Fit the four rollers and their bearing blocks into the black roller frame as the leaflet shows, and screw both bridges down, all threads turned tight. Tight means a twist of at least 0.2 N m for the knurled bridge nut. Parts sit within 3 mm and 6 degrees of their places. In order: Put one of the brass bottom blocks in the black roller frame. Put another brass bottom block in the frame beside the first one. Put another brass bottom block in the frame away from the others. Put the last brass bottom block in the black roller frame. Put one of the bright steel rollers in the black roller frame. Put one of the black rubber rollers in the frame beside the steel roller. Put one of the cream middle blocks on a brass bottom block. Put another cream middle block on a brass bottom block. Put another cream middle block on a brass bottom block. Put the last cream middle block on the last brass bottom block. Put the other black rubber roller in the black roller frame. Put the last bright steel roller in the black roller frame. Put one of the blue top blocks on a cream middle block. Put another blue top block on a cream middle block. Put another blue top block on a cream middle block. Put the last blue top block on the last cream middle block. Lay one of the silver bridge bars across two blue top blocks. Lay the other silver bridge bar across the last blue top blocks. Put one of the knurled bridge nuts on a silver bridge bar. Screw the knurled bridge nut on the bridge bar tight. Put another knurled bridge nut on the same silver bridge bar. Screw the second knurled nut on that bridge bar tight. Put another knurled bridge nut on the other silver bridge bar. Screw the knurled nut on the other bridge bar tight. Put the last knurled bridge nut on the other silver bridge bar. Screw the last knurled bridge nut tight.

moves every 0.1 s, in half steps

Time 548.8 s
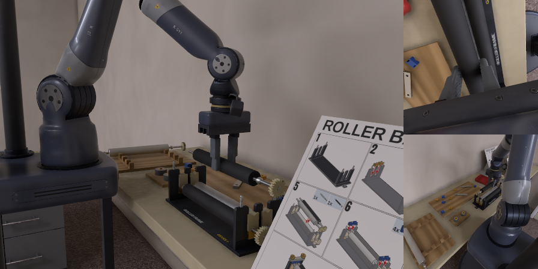C510 R513556450500600500413500451032e456437468

R508528488
R501516498
hold
hold
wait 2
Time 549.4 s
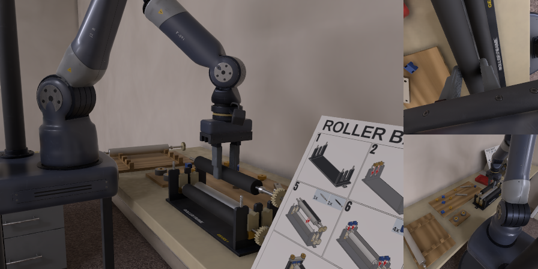C510 R513559450500600500413500451032e459439467

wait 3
R498500501
R497502503
R497504503500502500500
R498506501
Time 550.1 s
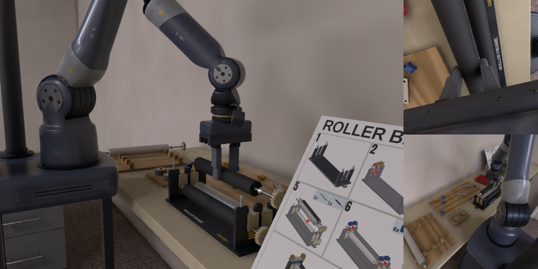C510 R513560450500600500413500451032e460439467

R499506502
R500506500
R498506499
R498506499
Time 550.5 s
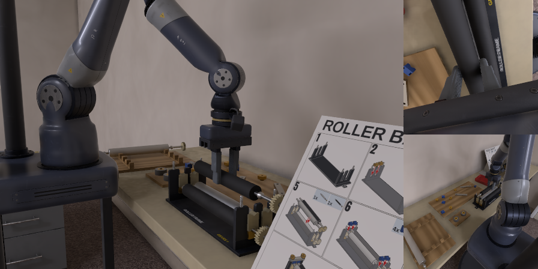C510 R513562450500600500413500451032e461440466

R500506500
R500506500
R500506500
R498506501
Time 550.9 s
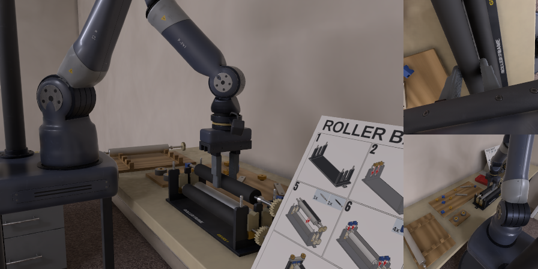C510 R513564450500600500413500451032e462441466

R498506501
R498504499
R498504499
R500506500
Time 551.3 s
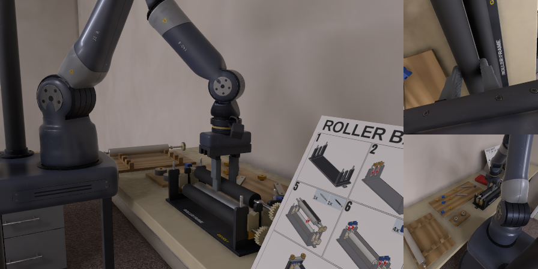C510 R513566450500600500413500451032e464442465

R499506502
R500506500
R498502499
hold
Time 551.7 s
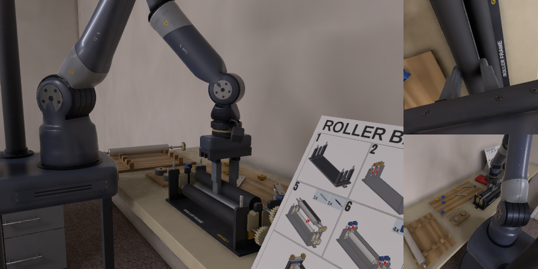C510 R513568450500600500413500451032e465442465

R498500501
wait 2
R498502499500500500510
R498500499500500500507
hold
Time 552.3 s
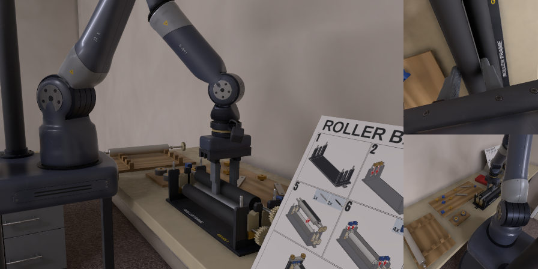C510 R513568450500600500413500451039e465443465

hold
hold
hold
R499494502
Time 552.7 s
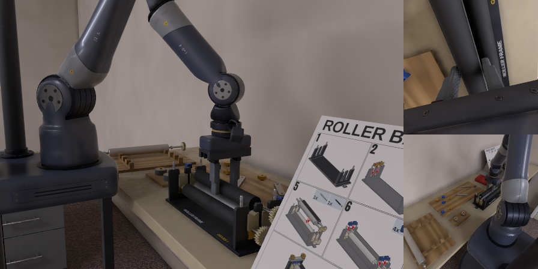C510 R513568450500600500413500451039e465443465

R499474502
R497452503500500500505
R492434520500496500500
R484430545500494500500
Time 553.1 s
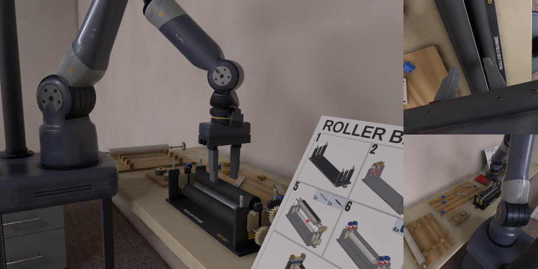C510 R512559452500600500413500450044e458438468

R474450572500488500500
R468470593500480500500
R465488602500476500500
R465496602500474500500
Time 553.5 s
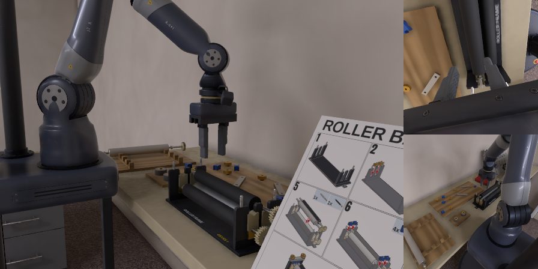C510 R506551471500600499420500439044e448432477

R465498602502472501500
R464500604502472501500
R464500604502472501500
R464500604502470501500
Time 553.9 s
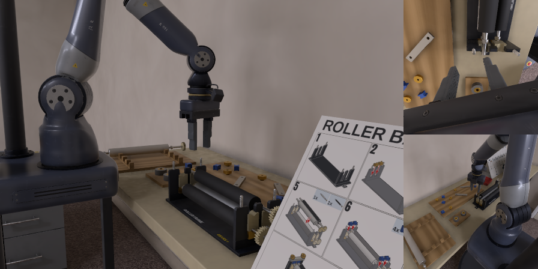C510 R498551493500600499435500424044e442430485

R467500603502470501500
R466500605500470500500
R464500604500468500500
R465500602502468501500
